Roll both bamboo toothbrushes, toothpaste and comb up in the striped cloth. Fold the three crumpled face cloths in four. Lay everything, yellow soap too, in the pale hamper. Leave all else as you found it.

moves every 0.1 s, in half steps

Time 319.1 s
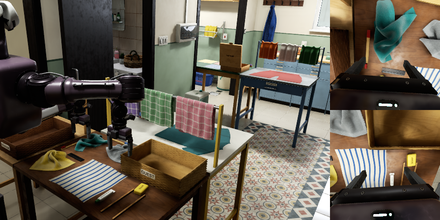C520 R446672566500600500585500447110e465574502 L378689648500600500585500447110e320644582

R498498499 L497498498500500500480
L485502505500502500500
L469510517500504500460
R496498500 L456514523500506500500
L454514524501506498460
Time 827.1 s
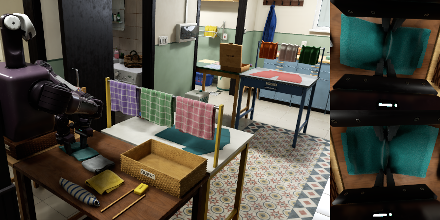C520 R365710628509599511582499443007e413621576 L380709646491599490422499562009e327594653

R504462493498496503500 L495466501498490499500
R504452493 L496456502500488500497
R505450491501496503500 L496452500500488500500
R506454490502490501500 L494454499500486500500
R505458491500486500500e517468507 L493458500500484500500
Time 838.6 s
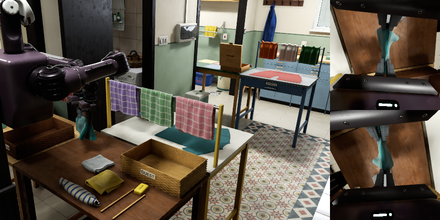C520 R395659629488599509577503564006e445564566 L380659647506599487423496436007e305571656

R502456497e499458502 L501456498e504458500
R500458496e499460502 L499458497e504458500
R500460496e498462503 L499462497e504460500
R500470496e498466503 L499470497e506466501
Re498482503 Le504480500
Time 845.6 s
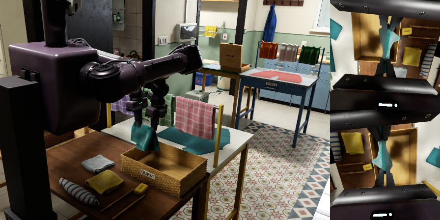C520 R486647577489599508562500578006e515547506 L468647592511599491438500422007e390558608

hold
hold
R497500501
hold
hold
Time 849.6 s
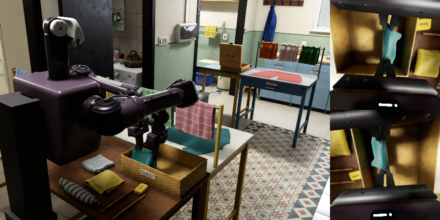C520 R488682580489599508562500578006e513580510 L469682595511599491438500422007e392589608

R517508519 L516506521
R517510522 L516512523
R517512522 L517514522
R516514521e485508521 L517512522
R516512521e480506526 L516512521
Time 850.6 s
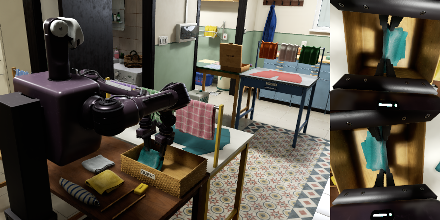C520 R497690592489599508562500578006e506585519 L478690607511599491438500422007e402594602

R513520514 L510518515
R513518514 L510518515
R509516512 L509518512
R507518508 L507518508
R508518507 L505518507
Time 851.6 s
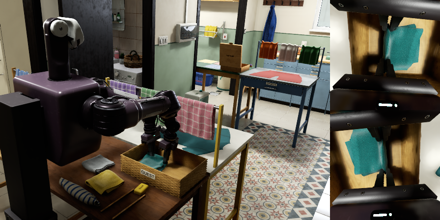C520 R503701599489599508562500578006e498596527 L485701614511599491438500422007e413602593

R502516504 L501516503
R503514502 L500514504
R502508501 L499506502
R499504497 L497500498
hold
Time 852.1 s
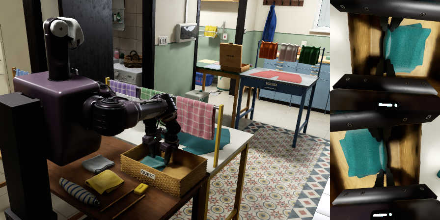C520 R504704601489599509562500578006e495599528 L486704616511599491438500422007e417605588

hold
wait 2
L493498496
L490498494
hold
hold
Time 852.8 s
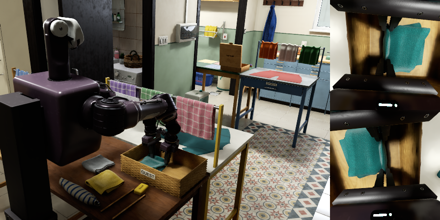C520 R504705601489599509562500578006e495599528 L485704615511599491438500422007e416605589

hold
R499498495500502500524 L495498497500500500524
hold
L493498496
hold
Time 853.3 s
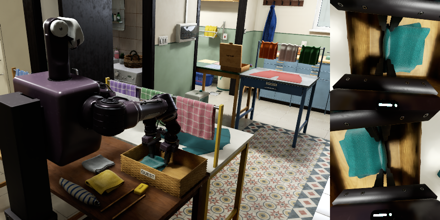C520 R504705601489599509563500578014e495599528 L485705615511599491438500422017e416605589

hold
hold
hold
hold
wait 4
R495474493 L494474494
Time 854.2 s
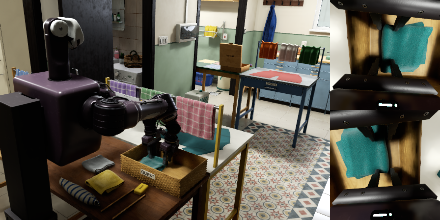C520 R504704601489599509563500578030e495599528 L485704615511599491438500422031e415605590

R493450492 L492452493
R496440491501498498500 L492442493
R494444490500498500503 L492444491500500500503
R494450487501500498500 L490450490e486466515
R490456485504500498504 L488458484503500499504
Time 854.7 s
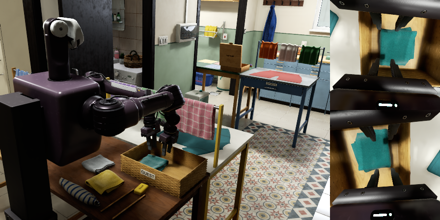C520 R503691599490599510562499578034e502589523 L484691614511599492438500422031e409595597

R489458482504500498500 L489458482504500498500
R489460482504500498503 L489458482504500498503
R489460482 L488460484504500498500
R491460483502500497503 L488460484502500497500
R491460483504500498500 L489460482502500497500
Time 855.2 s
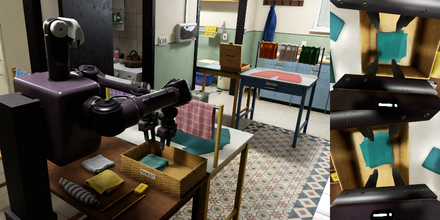C520 R500679594493599513562494578040e508581516 L482679609514599495438505422038e401588603

R489464482504500498500 L490462485504500498500
R494476490 L493476489
L496492495500500500503
L498500499500500500500
R498500499
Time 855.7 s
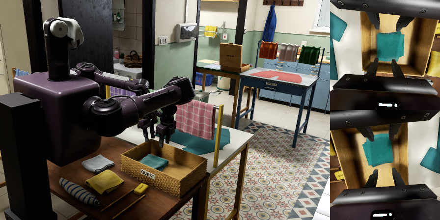C520 R500675593494599514562493578040e510578513 L481675608515599497438507422038e399586604

hold
hold
hold
hold
hold
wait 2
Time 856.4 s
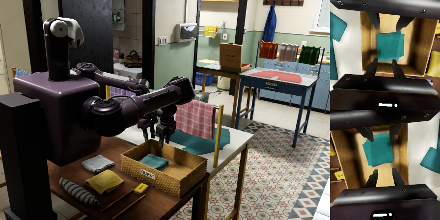C520 R500675593494599514562493578040e510578513 L481675608515599497438507422041e399586604

L498498499
R498500499 L500498500
hold
hold
hold
R476498481 L476500481
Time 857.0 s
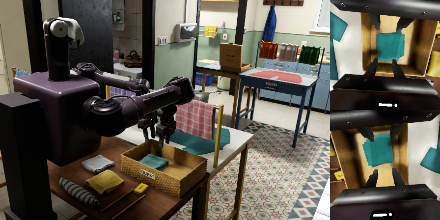C520 R499675593494599514562493578040e510578513 L481675608515599497438507422041e399586604

R454500464500500500503 L454502464500500500503
R446500457 L444500458
R446498457498500499506 L445500459500500500505
R448500458 L447502460502500501500e468496511
R449502461 L450502459502500501505
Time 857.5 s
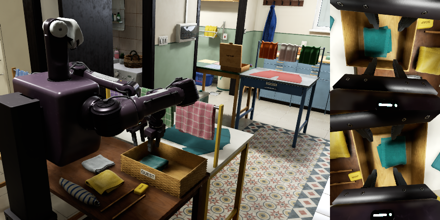C520 R485675582494599514562493578046e514578508 L466676597515599498438508422048e387586609

R450502459 L450500459
R450502459498500499504 L448502458
R448502458 L445502459
R447502460 L444502461
R446504462e496502507 L445506463
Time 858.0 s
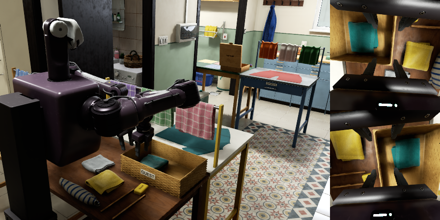C520 R471676571495599513562493578050e515579507 L452676586515599498438508422048e377587612

R444508465e492502514 L444508465499500502503
R443510467 L443510467
R442512469 L443512467
R443512467 L443510467e468502502
R445514468 L446512469500500500503
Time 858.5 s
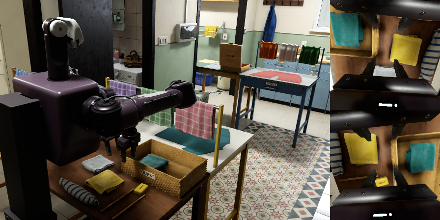C520 R455679562495599513562493578050e512581511 L436679577514599498438507422051e367588613

R454530471 L456530472
R467548476 L467550476
R474558480 L474558480
R478554482e485534517 L476556481e498520499
R485532486e491518511 L485534486e499518497
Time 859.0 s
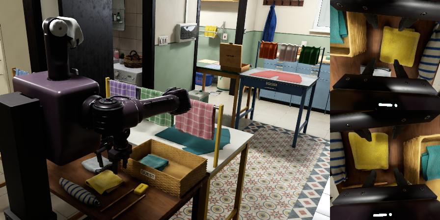C520 R447692557495599513562493578050e509590517 L428693572514599497438507422051e363594613

L494508494
hold
R501498498
hold
hold
L501498498
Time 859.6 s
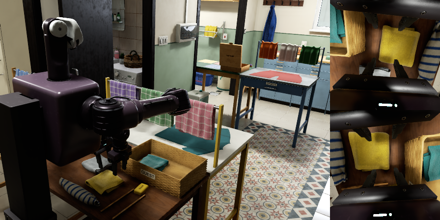C520 R447693556495599513562493578050e508590517 L428693571514599497438507422051e362596613

R501500498 L504498498
hold
hold
hold
R495510501499502506500 L497512501495502501500
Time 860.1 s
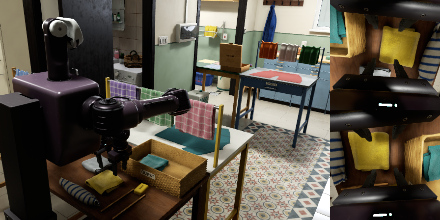C520 R447693556495599513562493578050e508590517 L428693571514599498438507422051e363596613

R487522506495504513503 L496522502487504502503
R484526507494504515500 L496526502486504501500
R483524509495504516506 L496526502486504501505
R484526507495504516500 L495526501484504500500
R485526505495504516500 L496526502486502501500
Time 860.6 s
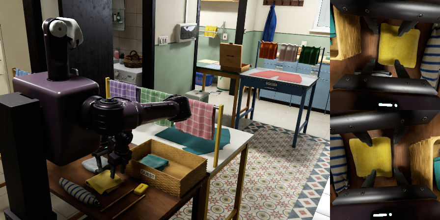C520 R443700559483598509565505576052e509597515 L427700573513598485435497424056e358599612

R492520502 L497522501492502502500
R499516502 L500516500
R501516498 L501514498
R501516498 L501516498
R501514498 L501516498
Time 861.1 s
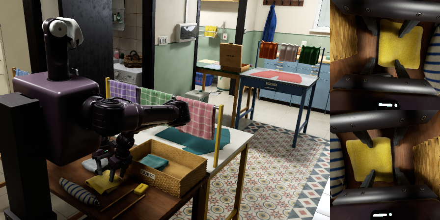C520 R442706560478597507565509575056e509601515 L427706573512597480434492425056e359602612

R501512498 L501514498
R501508498
L501500498
hold
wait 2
R501502498 L501500498
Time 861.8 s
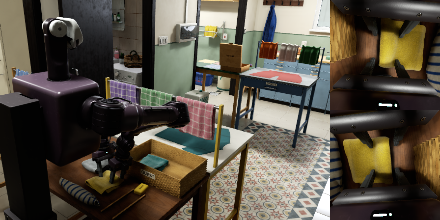C520 R442708560478597507565509575056e508603515 L427708573512597480435492425056e359603612

L499502497
R499504497 L499502497
hold
R499502497
R499502497500500500494 L499502497500500500494
L500502496
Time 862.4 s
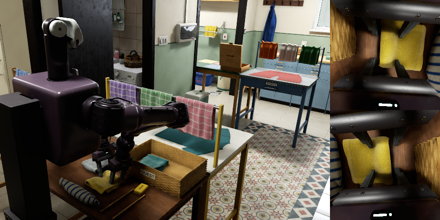C520 R442708560477597507565510575056e508603515 L427708573512597480435492425056e359603612

R498500496 L499500495
R497500494
L498500496501500498494
R499502495500500500494 L497500494
R497502494 L496500495500500500494
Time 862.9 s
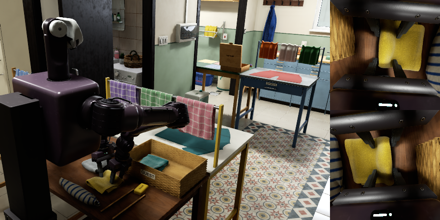C520 R441708559477597507565510575044e508603515 L427708572512597480434492425044e359604612

R499502495503500499494 L496502495
R497502494 L498502496500500500494
R498502496500500500494
R497502494 L498500496503500499494
R498502496501500498494 L497502494
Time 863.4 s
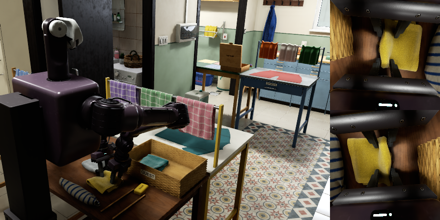C520 R440708558477597507565510575033e508604515 L426708572512597480434492425027e358604612

R497502494 L499502495500500500494
R499502495500500500494 L497502494
R497502494 L498502496500500500494
R498502496501500498494 L496502495
R498504496 L496502495502500501494
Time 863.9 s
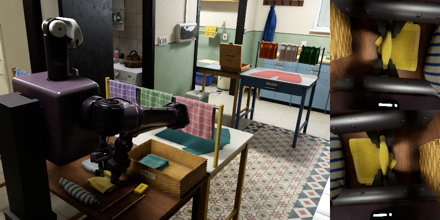C520 R440708558477597507565510575016e508604515 L426708571512597479434492425017e358604612

R499502495500500500494 L497504494
R497502494 L495502493500500500495
R499504495501502498497 L495502493
L495504493
R499502495500500500497
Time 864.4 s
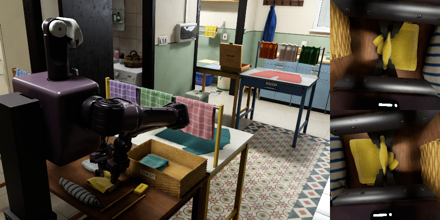C520 R439708557477597508565509575009e508604515 L425708570513597480435493425013e357604612

L496502495499500502495
L498502496499500502504
L498504496502500501504
hold
hold
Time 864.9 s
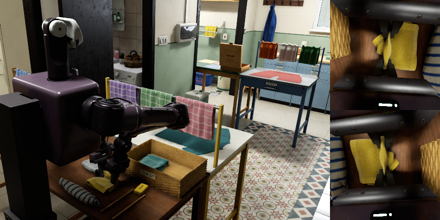C520 R439708557477597508565510575007e508604515 L425708570513597480435493424012e358604612

hold
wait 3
R501502498500500500503 L498502499499500502509
R503502499500500500514 L500502500499500502510
R503502502 L502500501
R505500503500500500526 L502500501499502502522
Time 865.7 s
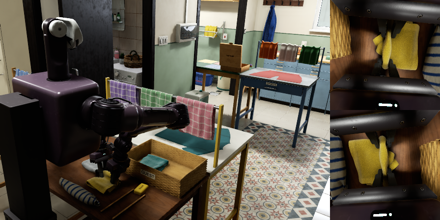C520 R439708557477597508565509575021e508604514 L425708570512597480435492424022e358604612

R503498502 L502498501
R502498501500500500510 L503498502500500500510
R502498501 L503498502
R502498501 L503498502
hold
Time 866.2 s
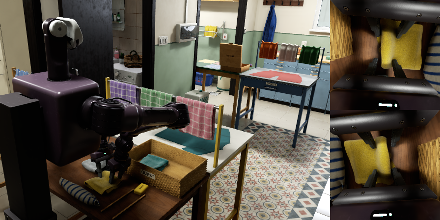C520 R440708558477597507565510575044e508604514 L426708571512597479435491425044e358604612

hold
hold
R502478497 L498478499
R503458495 L496456500
R501450494 L496450500
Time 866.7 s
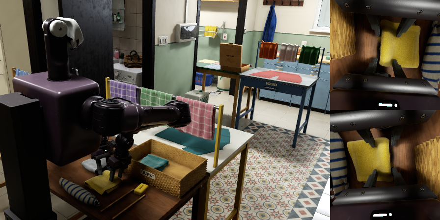C520 R441703558477597507565510575043e510601514 L426703572512597479435492425044e357601612

R501452491 L495452497
R501450494 L497452498501498498500
R503454495e506468497 L496456500
R502472497e502478501 L498472499e499480502
R499492497 Le506490501
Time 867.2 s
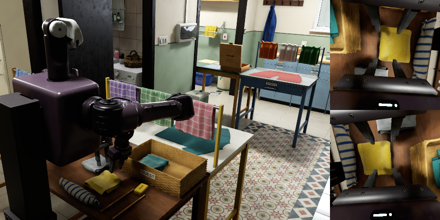C520 R441691557477597507565510575043e512594512 L425692572513597480435493424044e353596612

R499500497500498500500
L499500497
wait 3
R499498497
hold
hold
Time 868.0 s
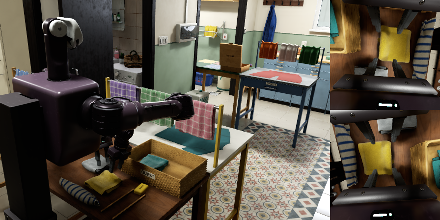C520 R441691557477597507565510576043e512594512 L425692572513597479435492424044e353596612

R499498497 L501498498
R499488497e499492502 L501488498e504490500
R499472497e499476502 L499472497e504474500
R499458497e500466500 L499458497e503466499
R499454497e500460500 L499454497e500462500
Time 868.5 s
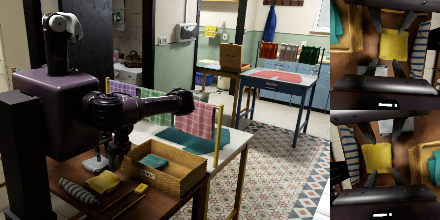C520 R441686557477597507564510576043e512589512 L425686572513597480435492424044e353591612

R499460497e500464500 L498460496e503464499
R501468498e499468502 L499468497e504466500
R501482498e498476503 L501482498e507474500
hold
hold
